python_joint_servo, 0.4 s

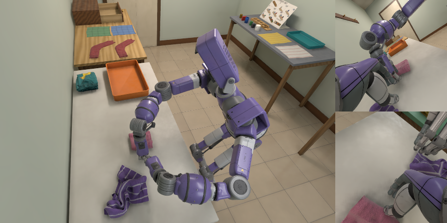R joints 112 4 -84 59 85 -80 -36, 563 41 41, 0 -44 -90, -1 90 -44, 28, tips 15 25 124, 21 68 125, 4 68 125, -12 68 121. L joints 87 57 -51 86 122 -68 -66, 540 196 112, 6 -34 -94, -17 92 -35, 30, tips 15 -24 125, 21 -69 125, 4 -70 125, -12 -69 122. Torso joints 345. Base. Camera 658 694 1034, -23 -66 -71, -96 28 5
right.servo_j([1.950, 0.067, -1.474, 1.028, 1.484, -1.399, -0.631])
right.gripper.move(0.028)
right.move_thumb(0.015, 0.025, 0.124)
right.move_index(0.021, 0.068, 0.125)
right.move_middle(0.004, 0.068, 0.125)
right.move_ring(-0.012, 0.068, 0.121)
left.servo_j([1.522, 0.990, -0.894, 1.495, 2.121, -1.180, -1.143])
left.gripper.move(0.030)
left.move_thumb(0.015, -0.024, 0.125)
left.move_index(0.021, -0.069, 0.125)
left.move_middle(0.004, -0.070, 0.125)
left.move_ring(-0.012, -0.069, 0.122)
torso.move(0.345)
base.move(0.000, 0.000, 0.000)

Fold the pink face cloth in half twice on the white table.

right.servo_j([1.951, 0.085, -1.460, 1.057, 1.490, -1.393, -0.624])
right.gripper.move(0.035)
right.move_thumb(0.015, 0.019, 0.124)
right.move_index(0.021, 0.074, 0.125)
right.move_middle(0.004, 0.074, 0.125)
right.move_ring(-0.012, 0.074, 0.121)
left.servo_j([1.524, 0.990, -0.895, 1.494, 2.120, -1.185, -1.143])
left.move_thumb(0.015, -0.025, 0.125)
left.move_ring(-0.012, -0.070, 0.122)
